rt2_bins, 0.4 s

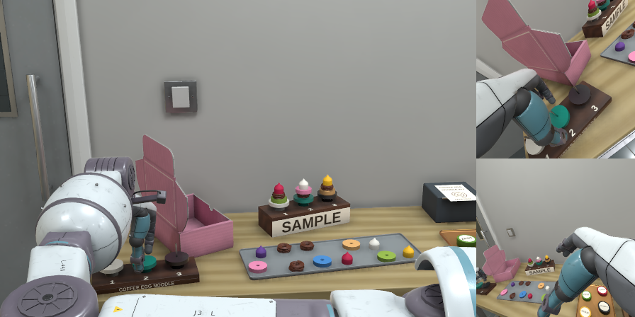R 634 -30 310, 7 78 -62, 94 15 29, 119, tips 21 -14 152, 30 130 154, 6 130 155. L 634 722 56, 0 0 -100, -100 1 0, 42, tips 21 -15 153, 21 -101 155, 9 -54 92. Base. Camera -534 402 660, 95 9 -31, 8 -100 -2

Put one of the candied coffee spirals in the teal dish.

0 128 128 128 128 128 128 0 128 128 128 128 128 128 128 128 128 106 98 153 134 124 104 184 128 123 128 129 134 127 128 128 129 128 128 128
